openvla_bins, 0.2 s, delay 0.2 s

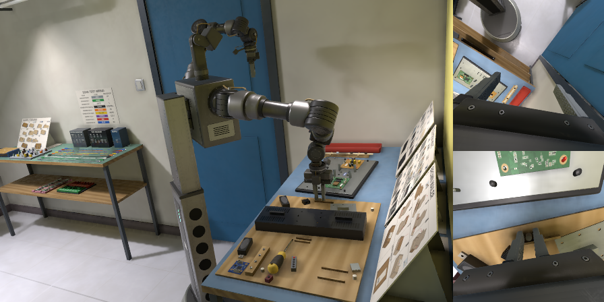R 401 198 1585, 15 94 30, 88 2 -48, 20. L 150 -432 2068, 14 94 30, 9 -31 95, 110. Base. Camera 738, -15 -94 -30

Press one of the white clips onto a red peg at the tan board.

128 128 128 128 128 128 0 128 128 128 128 128 128 255 128 128 128
